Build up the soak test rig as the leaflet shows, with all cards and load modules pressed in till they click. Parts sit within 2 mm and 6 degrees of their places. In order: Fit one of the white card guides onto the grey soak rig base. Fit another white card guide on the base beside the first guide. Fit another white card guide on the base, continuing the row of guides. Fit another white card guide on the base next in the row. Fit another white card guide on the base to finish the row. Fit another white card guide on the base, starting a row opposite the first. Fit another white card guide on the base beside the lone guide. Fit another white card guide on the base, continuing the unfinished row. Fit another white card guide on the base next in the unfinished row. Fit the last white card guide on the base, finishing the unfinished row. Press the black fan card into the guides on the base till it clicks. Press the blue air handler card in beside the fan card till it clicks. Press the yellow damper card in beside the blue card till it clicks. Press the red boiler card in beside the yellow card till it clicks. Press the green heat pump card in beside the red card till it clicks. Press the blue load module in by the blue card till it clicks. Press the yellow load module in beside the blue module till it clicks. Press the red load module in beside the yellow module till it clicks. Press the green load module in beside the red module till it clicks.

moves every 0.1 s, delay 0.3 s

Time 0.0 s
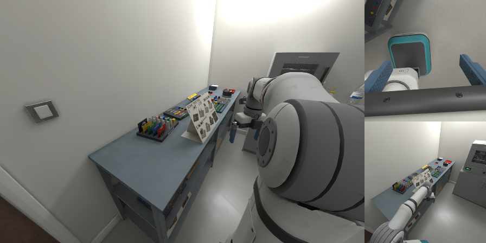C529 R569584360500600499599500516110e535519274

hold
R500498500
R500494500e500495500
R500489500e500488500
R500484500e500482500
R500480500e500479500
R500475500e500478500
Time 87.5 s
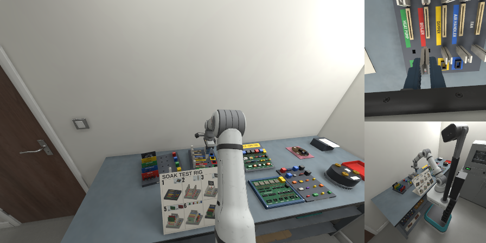C529 R548661420500600500493500600013e539550342

hold
hold
hold
R499503500
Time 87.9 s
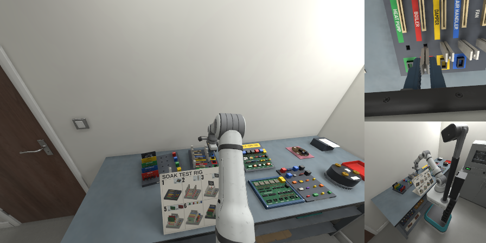C529 R552669422500600500493500600013e543556346

R498507500499500499500
R499509500
R499509500
R500509500
R500511499
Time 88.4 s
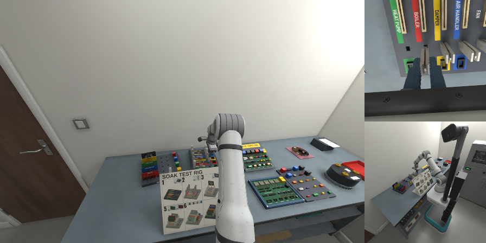C529 R552670422500600499493501600013e542557347

R500511499
R500508499
R500504499
hold
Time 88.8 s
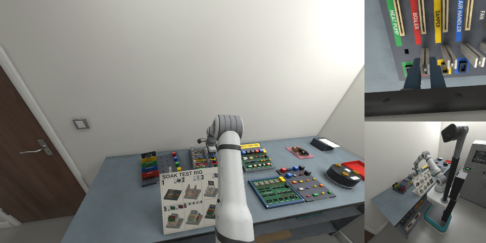C529 R552674422501600499493501600013e542559349

hold
R500500500500500500500
hold
hold
hold
R500500500500500500513
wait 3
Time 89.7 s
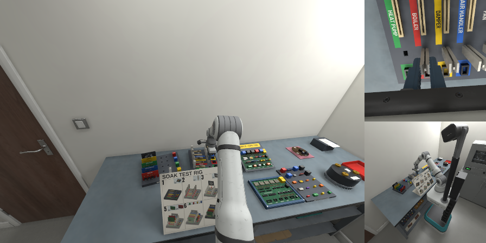C529 R552676422501600499493501600013e542560349

hold
hold
R500495500
R500484499
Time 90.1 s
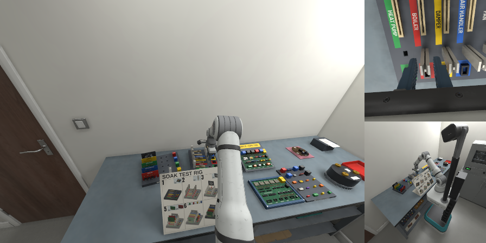C529 R552676422501600499493501600026e542560349

R496476497
R487477494
R474482490499499500500
R461488486499497500500
R452491483500495500500
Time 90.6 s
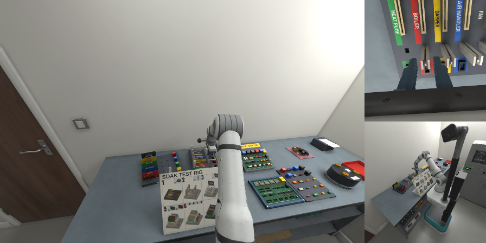C529 R551671421501600500493500600026e542557347

R449494482501495500500
R448496481500495501500
R448498481500495501500
R448499482500495501500
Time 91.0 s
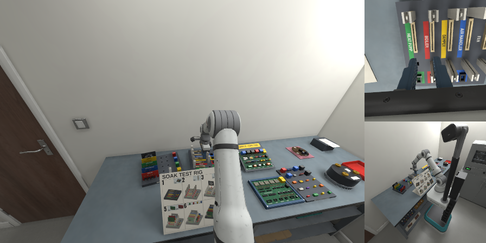C529 R537665416501600499489501599026e534550342

R449500482500495500500
R449501482500495500500
R448503481500494501500
R449504481500495501500
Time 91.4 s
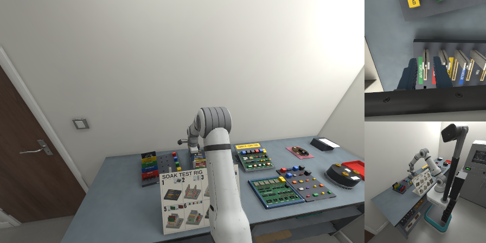C529 R515664408501600500482500598026e524546337

R451506482500496501500
R457508485500496500500
R470510489
R482508494
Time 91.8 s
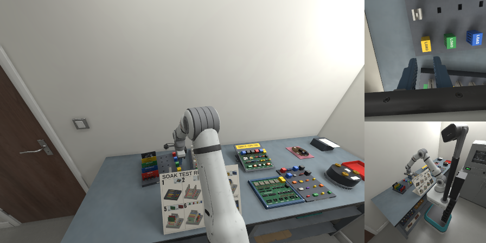C529 R494665400501600500474500597026e513545333

R493504497500499501500
hold
hold
hold
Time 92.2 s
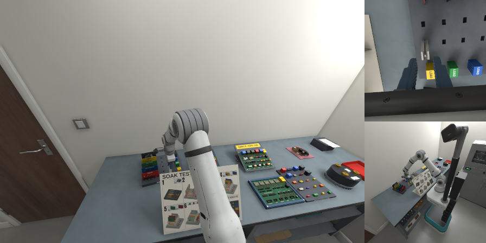C529 R480669395501600500471500596026e506546332

R500508500
R500516500499500500500
R500520500
R500518500
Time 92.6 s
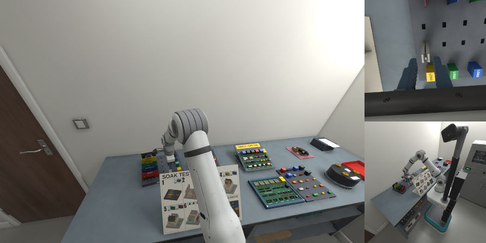C529 R480669395500600500470500595026e506547333

R500512499
R500506500
R500502500
R500501500
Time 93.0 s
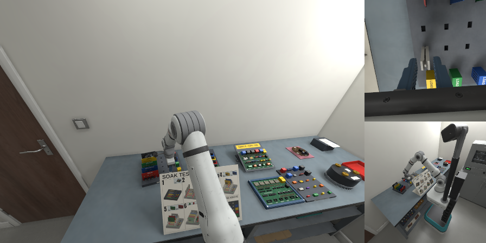C529 R480676395500600499470501595026e504550336

hold
R500500500500500500474
hold
hold
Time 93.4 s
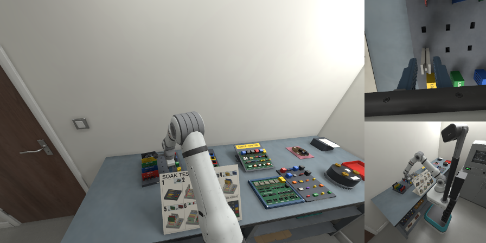C529 R480678395500600499470501595026e504551337

hold
hold
hold
R500498500
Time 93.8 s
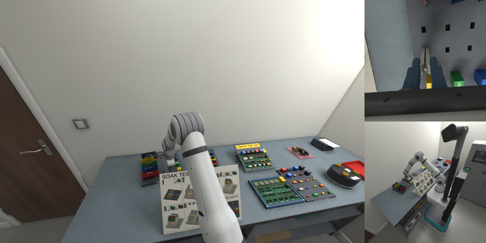C529 R480678395500600500470501595014e504551337

R500490500
R501479500
R504467500
R509459501500501500500
R521457504500502500500
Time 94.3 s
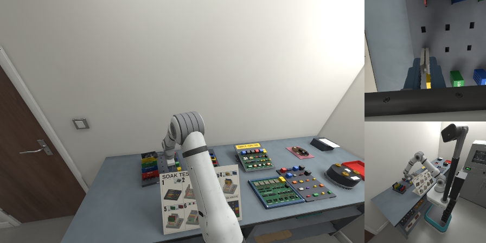C529 R480677395500600499470501595013e504550336

R534460507500503500500
R544468509500503500500
R549475511500504500500
R551483512500505499500
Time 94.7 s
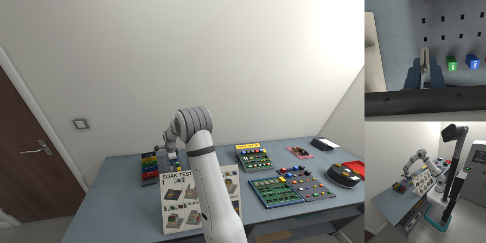C529 R486659396500600500472500596013e512541328

R554489512500506499500
R555495512500506500500
R555499511500505500500
R555505511500505499500
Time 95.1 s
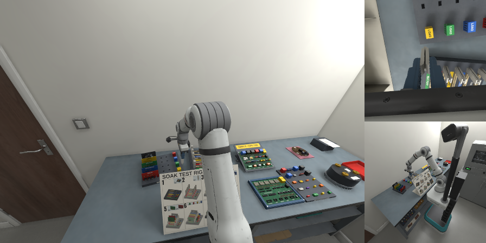C529 R503650401500600500477500597013e520538326

R554509512500505499500
R552516512500505500500
R550522511501505500500
R543529509501504499500
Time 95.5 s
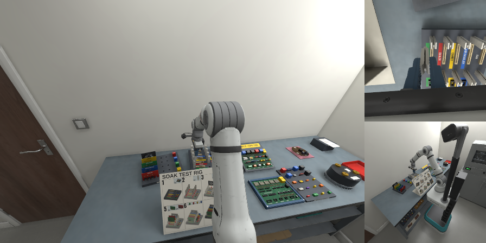C529 R526649405500600499485500599013e530539329

R535534507500503499500
R521532505
R510524503
R502512500
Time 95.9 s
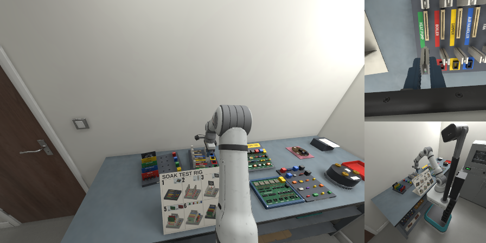C529 R547658410500600500492500600013e539544335

hold
hold
hold
hold
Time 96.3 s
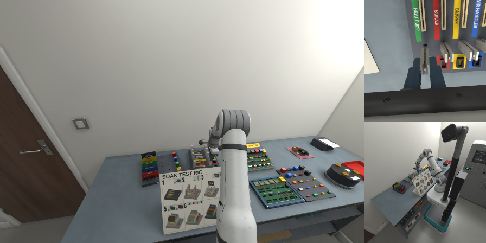C529 R553669411500600500493500600013e543550341

R500503500
R500506500
R500508500
R500508500
R500510500
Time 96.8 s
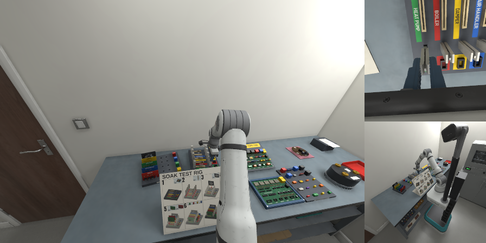C529 R553670411500600500493500600013e543551341

R500512500
R500511499
R500507499
R500503499
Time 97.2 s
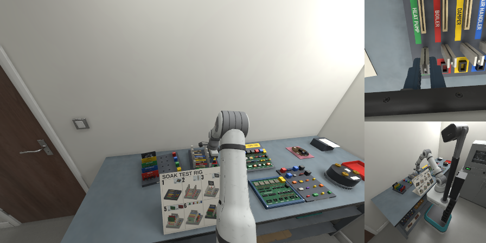C529 R553673412500600500493500600013e543552343

R500501500499500501500
hold
hold
R500501499500500500513
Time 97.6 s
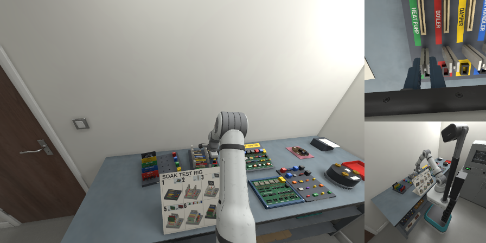C529 R553676411500600500493500600013e543554344

hold
hold
hold
R500497500
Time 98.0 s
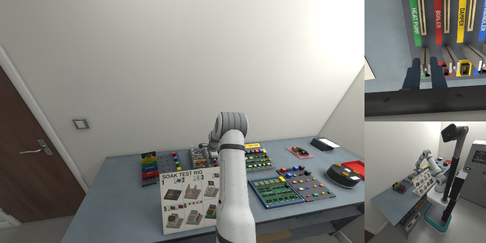C529 R553676411500600499493501600020e543554344

R500487500
R498476500
R486475501
R472481504500499500500
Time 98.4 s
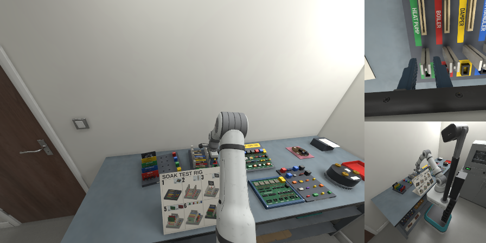C529 R553676411499600499493501600026e543554344

R457487506500498500500
R448490507500497500503
R443493507500497500500
R442495508500497500500
